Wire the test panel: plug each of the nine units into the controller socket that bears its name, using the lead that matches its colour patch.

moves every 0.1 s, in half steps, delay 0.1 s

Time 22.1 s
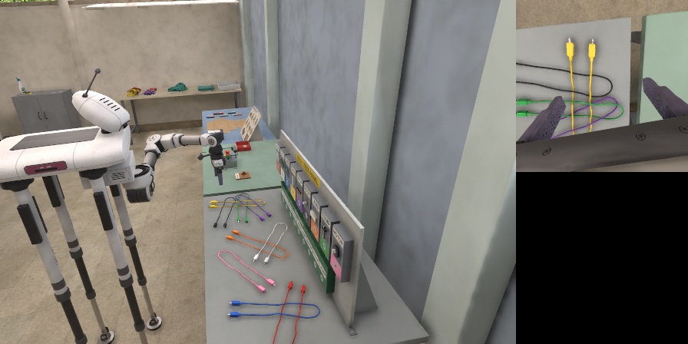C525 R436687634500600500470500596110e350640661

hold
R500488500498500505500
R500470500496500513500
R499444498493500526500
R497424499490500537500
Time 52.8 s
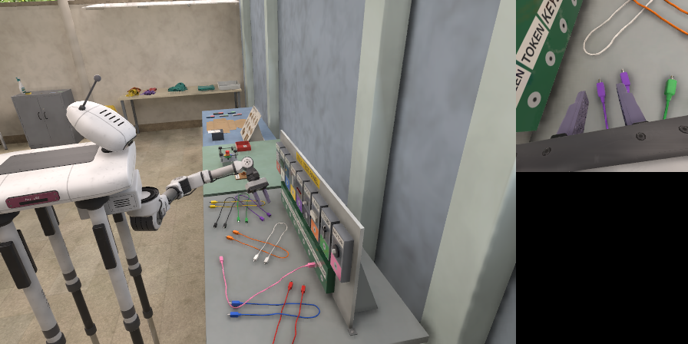C525 R498704594536571439414500449041e391679605

R523556484
R519554485500498500500
R512546489
R507538492
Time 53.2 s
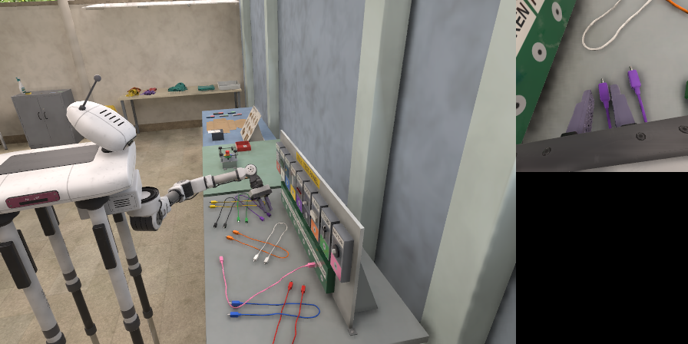C525 R503715591536570439414500449025e394683604

R504522495
hold
R502508499501500502475
hold
hold
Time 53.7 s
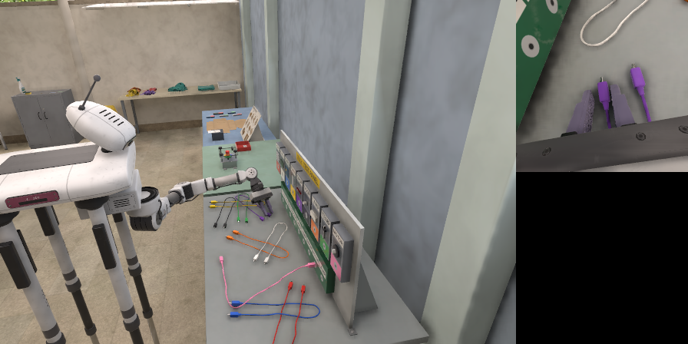C525 R503717590537570439414500448025e395686603

hold
hold
hold
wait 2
R496486502
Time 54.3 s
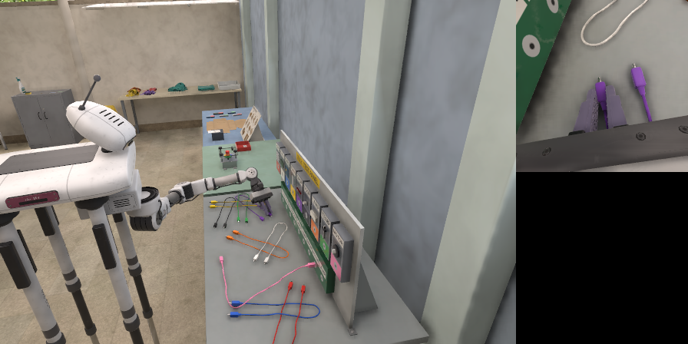C525 R503717590537570439414500448013e395685603

R491460509
R488432520500498500500
R484418529499494498500
R479414538499486498500
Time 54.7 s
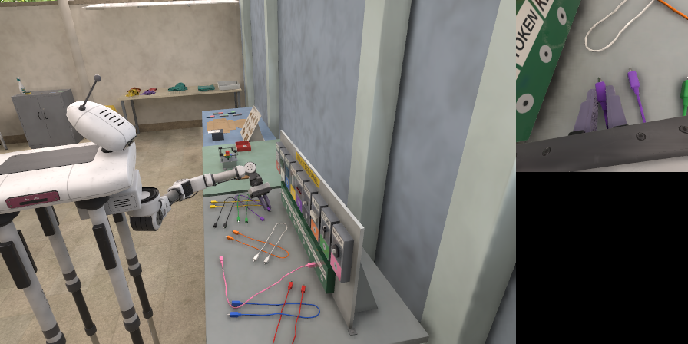C525 R502708593537571440415500447013e394682604

R472412546499480498500
R468414555499474498500
R463416562497468499500
R461416568496464497500
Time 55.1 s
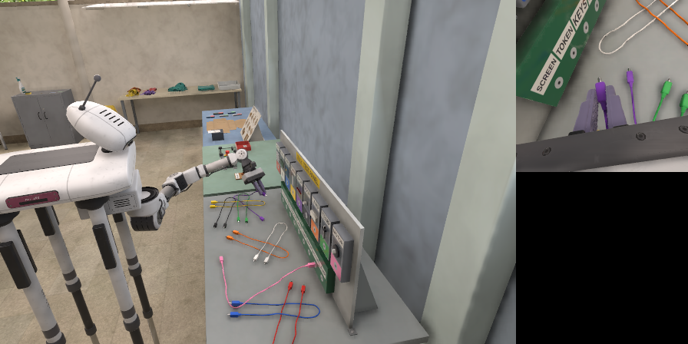C525 R496691603547570446424500435013e387674606

R459416569496462497500
R459416569498460496500
R459418569498460496500
R461416568498462496500
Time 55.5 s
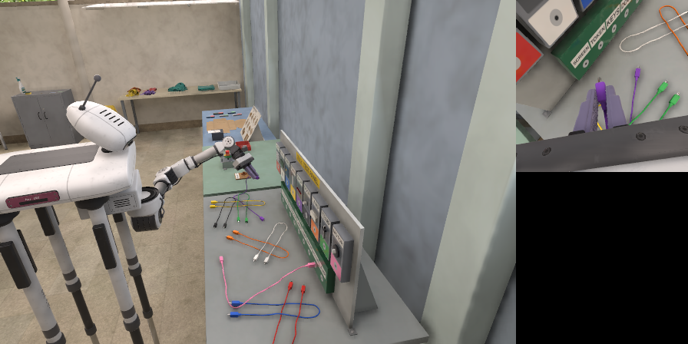C525 R487674617561568459444500417013e375666606

R462412565498464496500
R465406559497464495500
R467404553497464490500
R469400545496466488500
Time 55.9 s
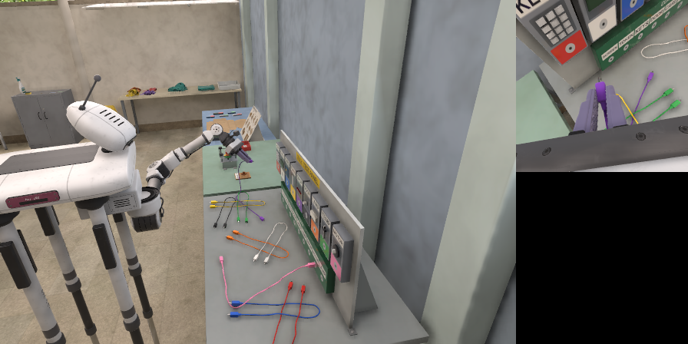C525 R480655629572565475468500405013e366657605

R474398541498468488500
R478394532498470488500
R482392525499472485500
R487390518500474482500
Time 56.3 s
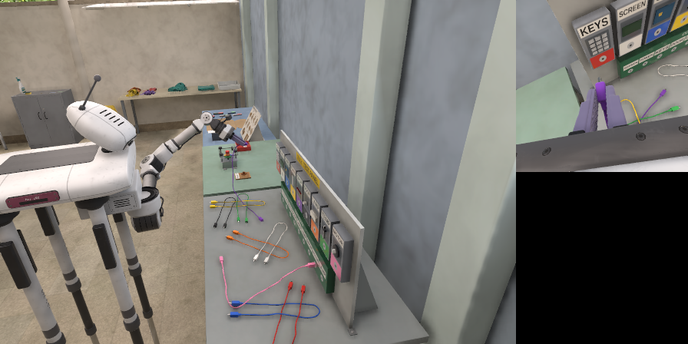C525 R474634637581558492490500401013e360648602

R489390513499476480500
R492390506501478479500e485452481
R494390501501480479500
R497388495502482478500
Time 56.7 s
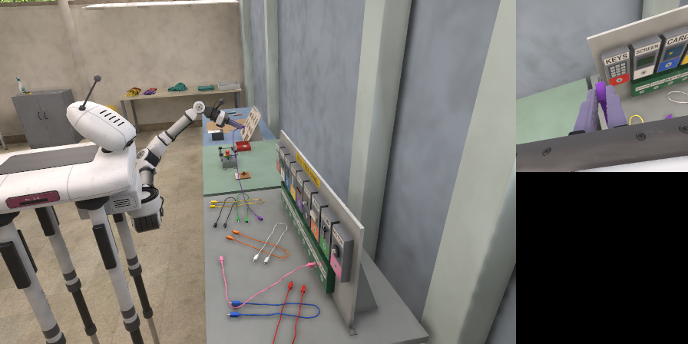C525 R472612639588547506506500400013e357639599

R500388491502484478500
R504392487504486478500e505472488
R505392484503486476500e515482494
R506394481503488476500e526492502
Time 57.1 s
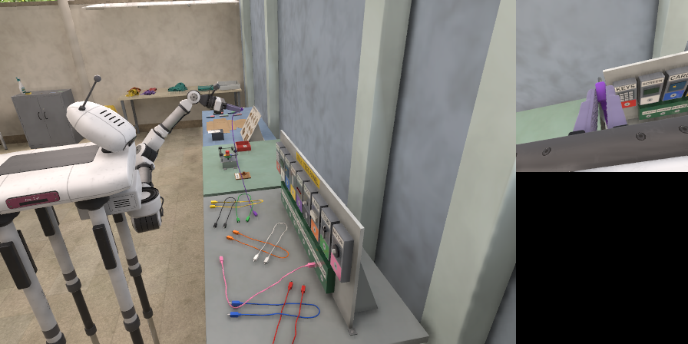C525 R472589637593533516517500401013e357630595

R505392484506486477500e539498506
R505392484506486477500e546496505
R505392484506486477500e546488501
R506392481506488477500e551484498
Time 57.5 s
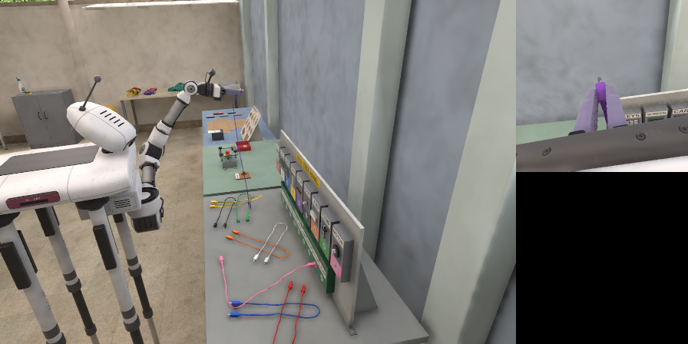C525 R473567634595516526526500404013e364629596

R504396482507488478500e552480496
R504416487506490481500e544484493
R502438490504492487500e535488493
R502468495e521494496
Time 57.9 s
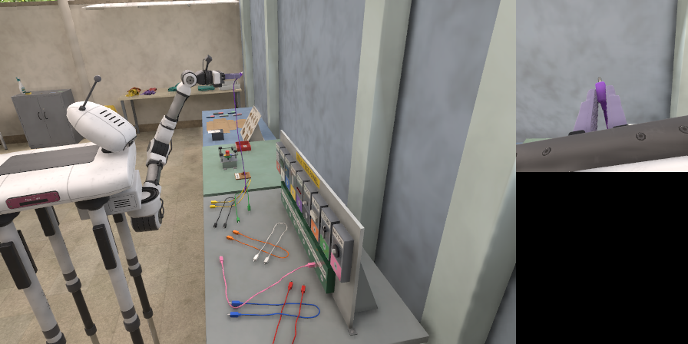C525 R474548630594502533533500406013e374625595

R501488497501498497500e509498500
hold
hold
hold
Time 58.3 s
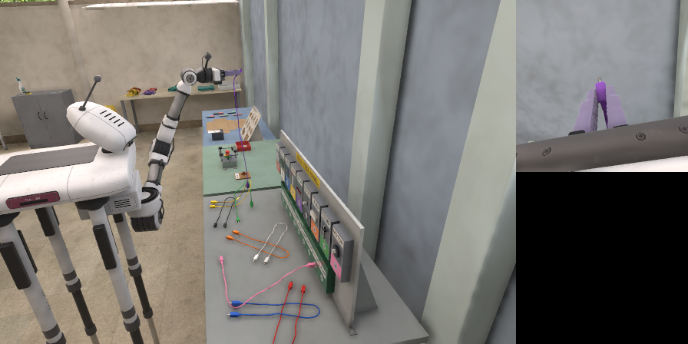C525 R474545630594500535535500406013e377624595

hold
hold
hold
hold
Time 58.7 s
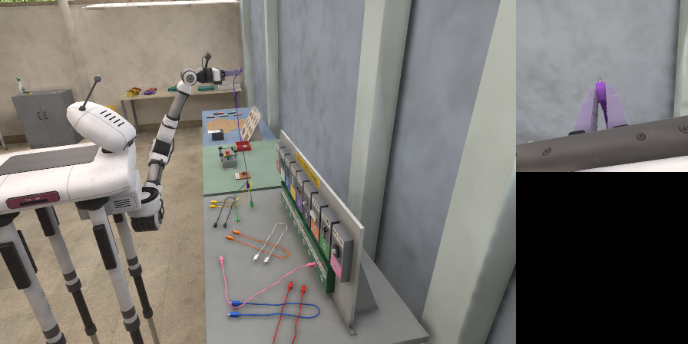C525 R474545630594500535535500406013e377624595

hold
hold
hold
hold
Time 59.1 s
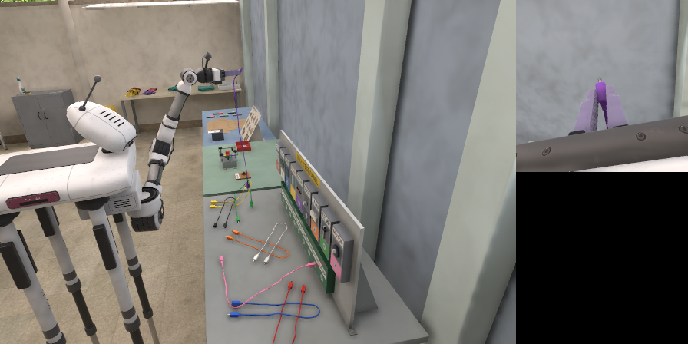C525 R474545630594500535535500406013e377624595

hold
hold
hold
Re511506503
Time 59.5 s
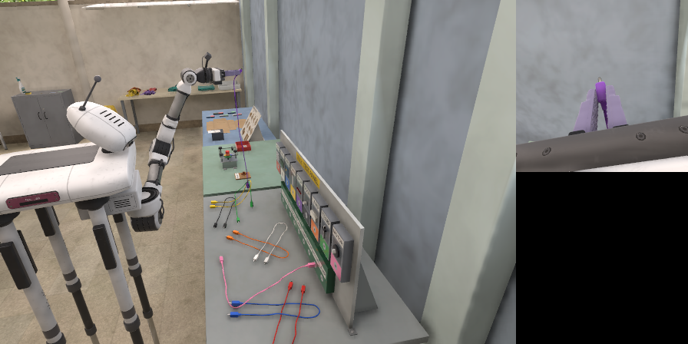C525 R474545630594500535535500406013e377624595

Re529516508
R502500499e546522510
Re552524509
R492508497e532526510
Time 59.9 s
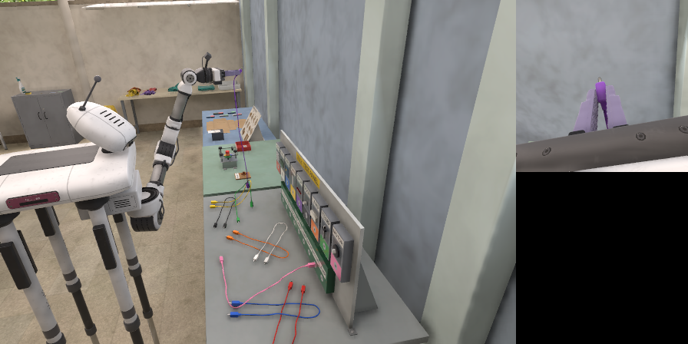C525 R474545630594500535535500406013e382627596

R475522495e499534516
R453536493e471544522
R440548489
R433538483
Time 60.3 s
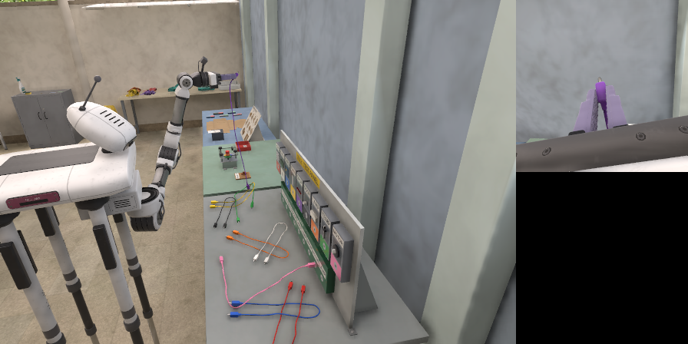C525 R468550628594500535535500406013e383634600

R433514476
R442478471
R458446472e492456484
R474432475e513442477
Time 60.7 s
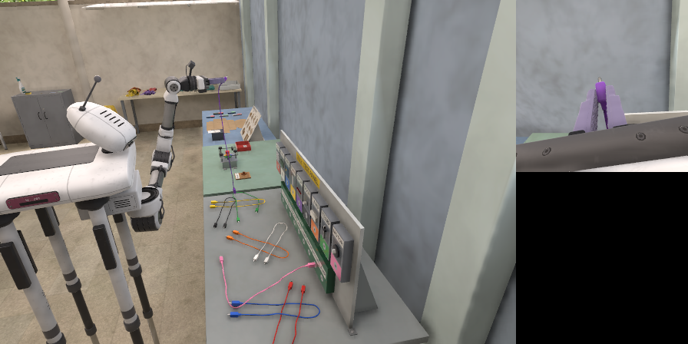C525 R455551623594500535535500406013e374639602

R484440479e516448478
R491460487
hold
R498496501
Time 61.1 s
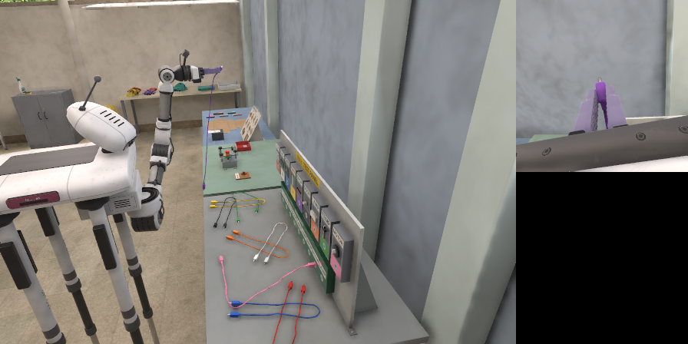C525 R452540620594500535535500406013e376629597

hold
hold
hold
hold
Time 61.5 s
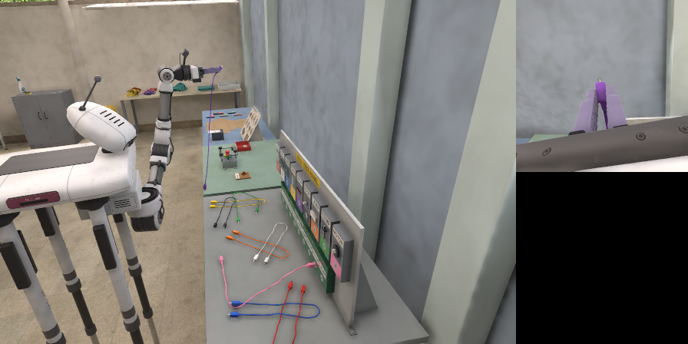C525 R452540620594500535535500406013e376628597

hold
hold
hold
hold
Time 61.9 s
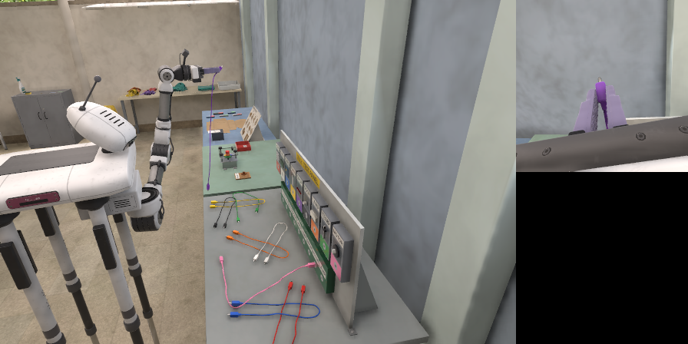C525 R452540620594500535535500406013e376628597

hold
hold
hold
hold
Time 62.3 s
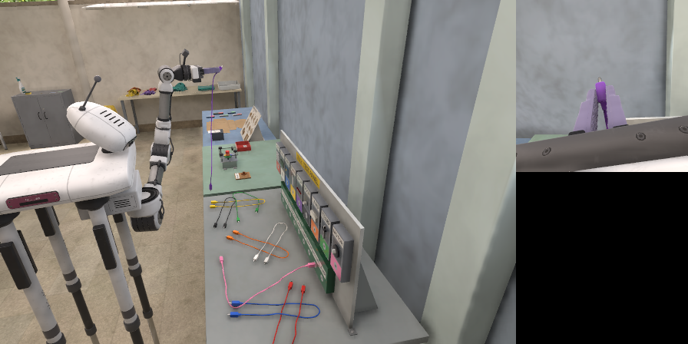C525 R452540620594500535535500406013e376628597

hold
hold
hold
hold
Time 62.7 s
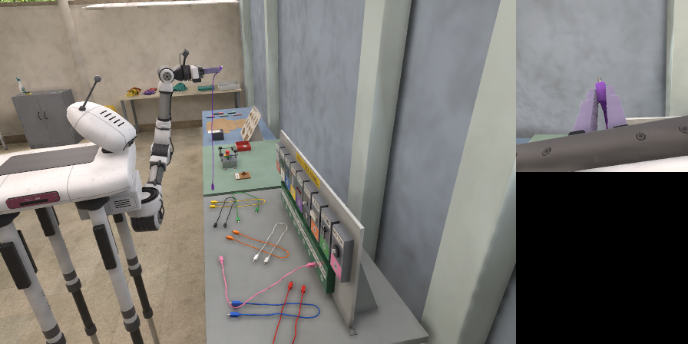C525 R452540620594500535535500406013e376628597

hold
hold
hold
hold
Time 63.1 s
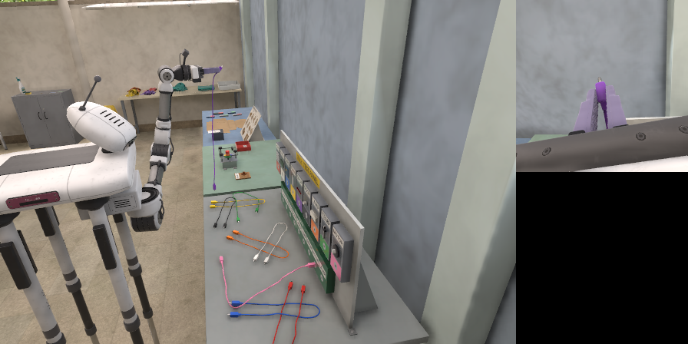C525 R452540620594500535535500406013e376628597

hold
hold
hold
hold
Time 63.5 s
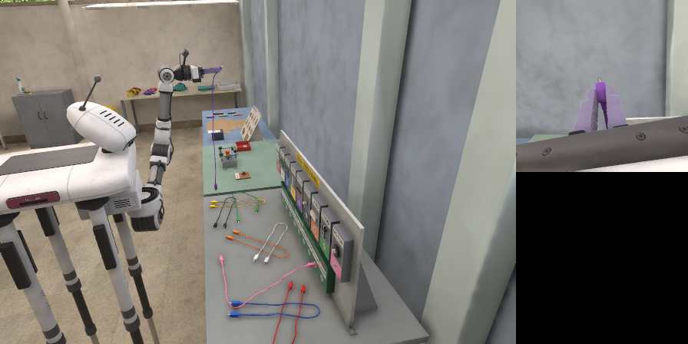C525 R452540620594500535535500406013e376628597

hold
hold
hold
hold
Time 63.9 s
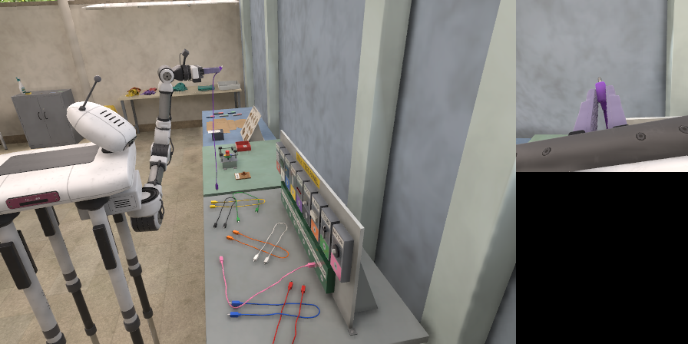C525 R452540620594500535535500406013e376628597

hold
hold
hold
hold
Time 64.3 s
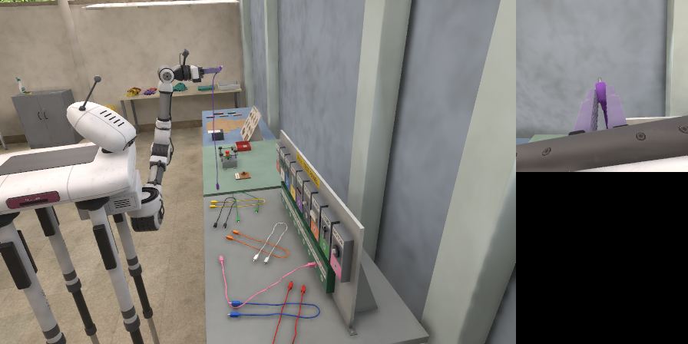C525 R452540620594500535535500406013e376628597

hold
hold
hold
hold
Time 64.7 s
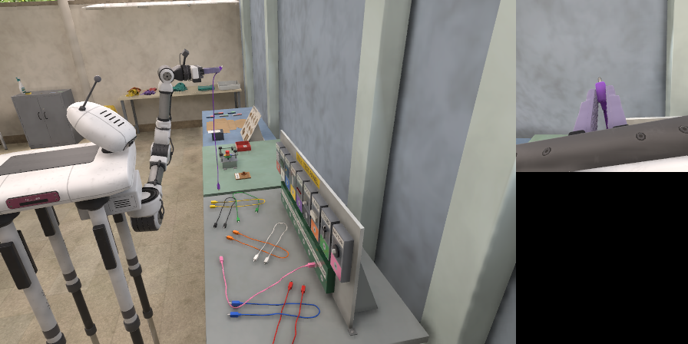C525 R452540620594500535535500406013e376628597

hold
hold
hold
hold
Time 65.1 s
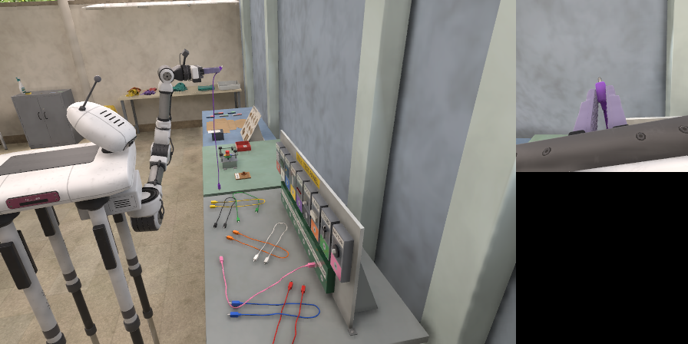C525 R452540620594500535535500406013e376628597

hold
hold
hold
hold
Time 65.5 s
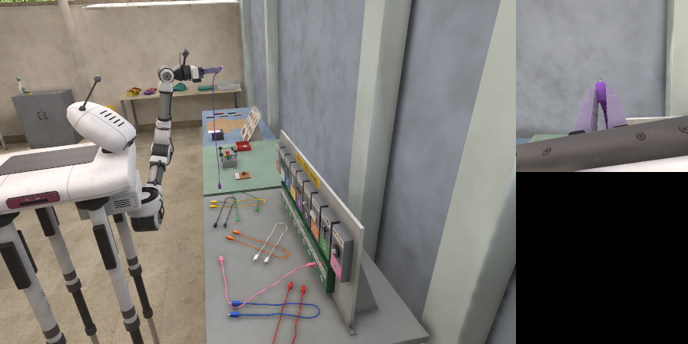C525 R452540620594500535535500406013e376628597

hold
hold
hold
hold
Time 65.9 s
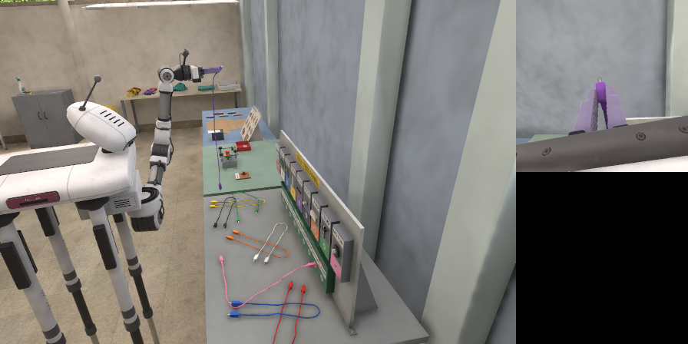C525 R452540620594500535535500406013e376628597

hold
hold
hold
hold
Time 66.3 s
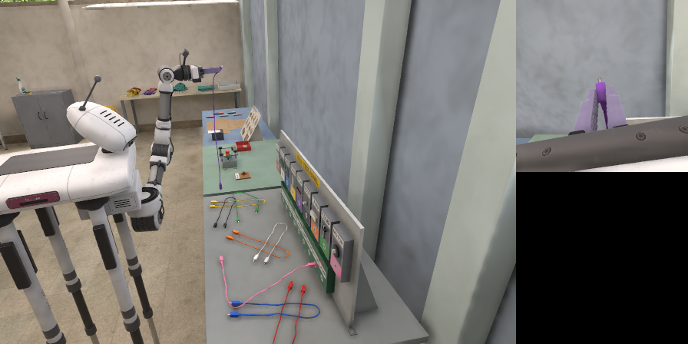C525 R452540620594500535535500406013e376628597

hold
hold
R500500496
R503502476
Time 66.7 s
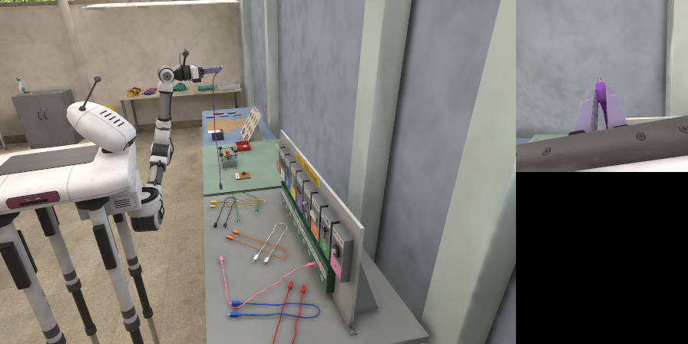C525 R452540620594500535535500406013e376628597

R507504449500502500500
R513506417500504500500
R516508392500506500500
R517508381500508500500e509492495
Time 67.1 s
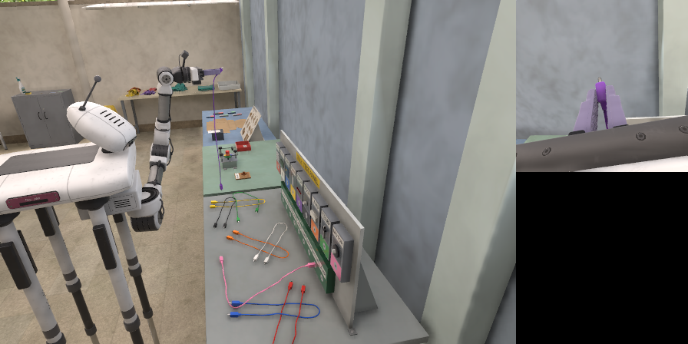C525 R454541610594500534534500406013e376629597

R518508378501508502500e514486493
R518508378501508502500e515480490
R518508378500508500500e514476488
R516512379500508500500e515474485
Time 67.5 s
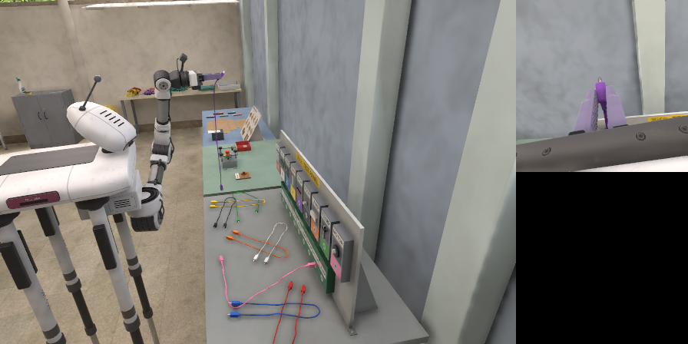C525 R458543583596500529529500404013e378626596

R517516381500508500500e517474485
R517526385500508500500e516480487
R515536391500506500500e517484489
R513550400500506500500
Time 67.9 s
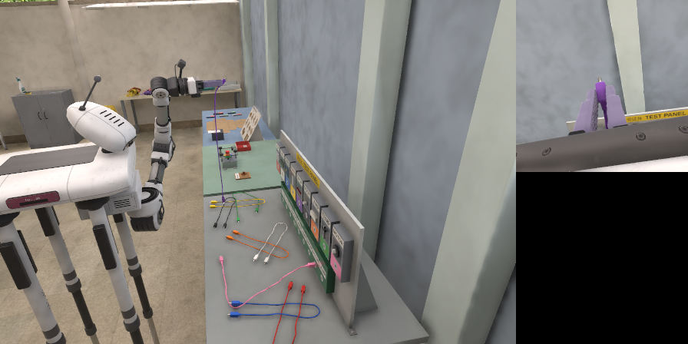C525 R461547559597500524524500403013e381621593

R513560408498506501500
R514568418499506503500
R514574423500504504500
R514578427499504507500
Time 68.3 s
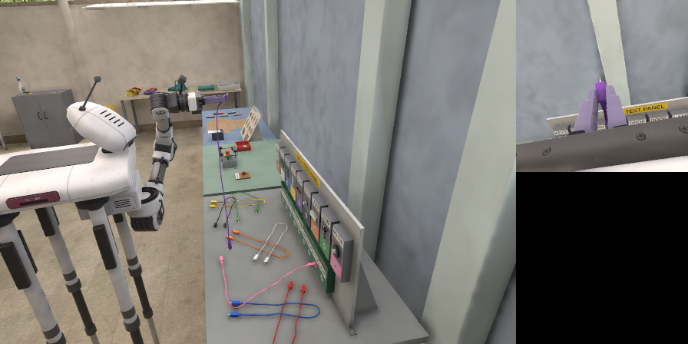C525 R464560541598500520520500402013e384620592

R514580427497504511500
R517582428498502517500
R518582427498502522500
R518584427495502525500e553474472
